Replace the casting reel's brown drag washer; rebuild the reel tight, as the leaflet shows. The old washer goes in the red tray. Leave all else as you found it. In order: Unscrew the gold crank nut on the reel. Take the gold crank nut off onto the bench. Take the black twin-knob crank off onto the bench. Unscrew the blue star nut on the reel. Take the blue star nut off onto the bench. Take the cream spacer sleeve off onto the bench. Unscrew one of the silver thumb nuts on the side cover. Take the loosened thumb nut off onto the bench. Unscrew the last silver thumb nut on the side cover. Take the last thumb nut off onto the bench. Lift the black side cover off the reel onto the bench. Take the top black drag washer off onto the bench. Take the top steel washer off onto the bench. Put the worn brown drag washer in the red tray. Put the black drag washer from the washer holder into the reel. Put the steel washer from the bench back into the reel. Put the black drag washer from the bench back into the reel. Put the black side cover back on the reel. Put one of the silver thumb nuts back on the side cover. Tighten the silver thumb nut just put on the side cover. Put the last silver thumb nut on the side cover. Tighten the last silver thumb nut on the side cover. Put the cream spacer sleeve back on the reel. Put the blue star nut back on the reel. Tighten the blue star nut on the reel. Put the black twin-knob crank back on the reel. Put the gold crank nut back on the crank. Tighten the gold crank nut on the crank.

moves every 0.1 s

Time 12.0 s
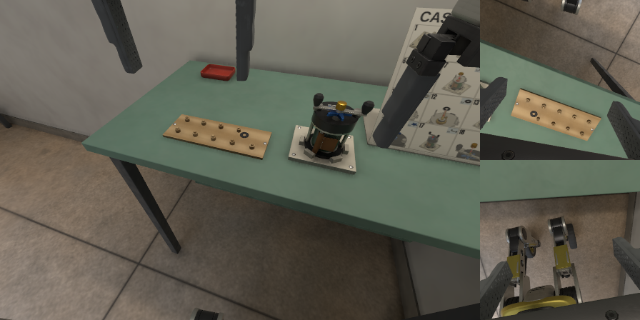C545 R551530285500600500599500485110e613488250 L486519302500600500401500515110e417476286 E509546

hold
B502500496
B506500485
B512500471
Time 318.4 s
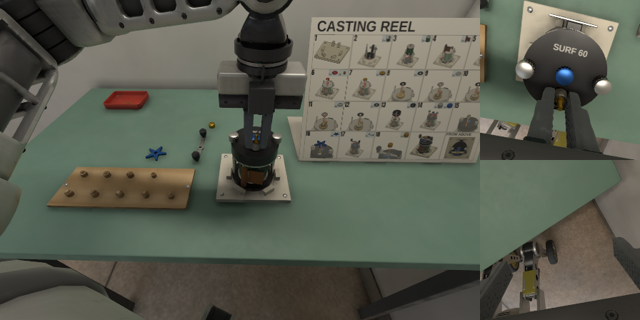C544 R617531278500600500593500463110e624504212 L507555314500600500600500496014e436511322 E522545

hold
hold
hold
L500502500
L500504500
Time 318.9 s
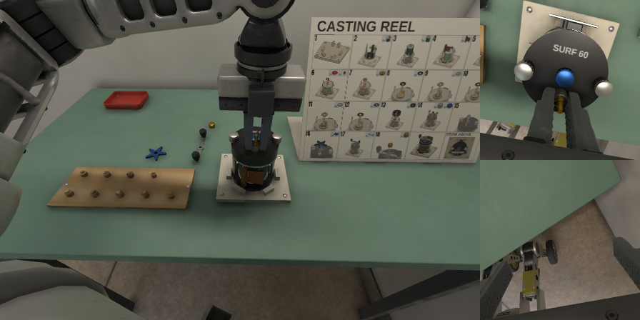C544 R617531278500600500593500463110e624504212 L507555315500600500600500496014e436511322 E522545

hold
L500501500500500500512
hold
hold
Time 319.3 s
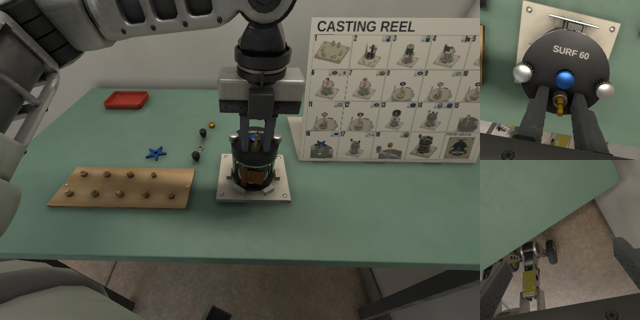C544 R617531278500600500593500463110e624504212 L507556315500600500600500496026e436512322 E522545

hold
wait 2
L500488500
L499476500
L497467501500498500500
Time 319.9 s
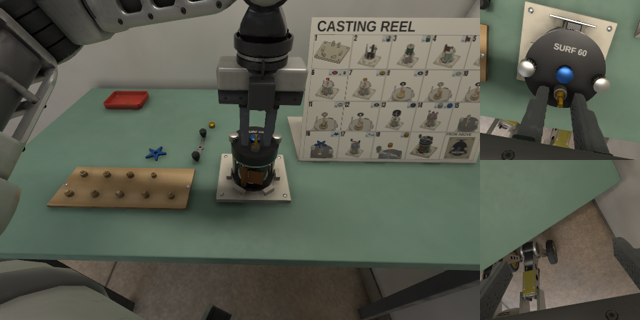C544 R617531278500600500593500463110e624504212 L507551315500600500600500496026e436510321 E522545

L493462503500494500500e496480494
L480460509500481500500e482472487
L466462514500468500533e469475483
L455472519500461500500e460485481
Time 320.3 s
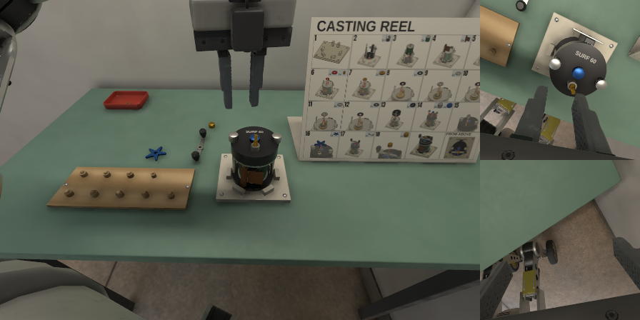C544 R617531278500600500593500463110e624504212 L498534318500600500597500524043e429500317 E522545

L448485522500460500500e456492478
L445498523500460501500e455503479
L445508523500460501500e458513481
L448519522500461500500e462520482
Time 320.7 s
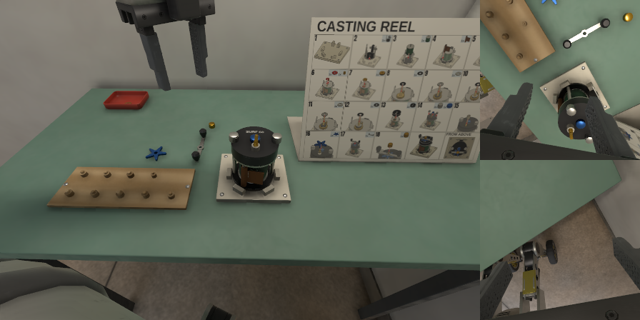C544 R617531278500600500593500463110e624504212 L475532328500600500566500575059e410500308 E522545

L451528521500461500500e465524482
L457537518500460501500e471526484
L463544516500460501500e475525484
L470551513500460501500e480522485
